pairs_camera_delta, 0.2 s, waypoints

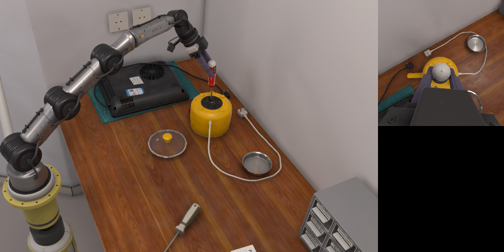R 82 -204 1546, 51 65 56, -18 72 -67, 32. Camera 1934, 3 -73 -69

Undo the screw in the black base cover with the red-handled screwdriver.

position x=+0 y=-1 z=-1 grip=-32
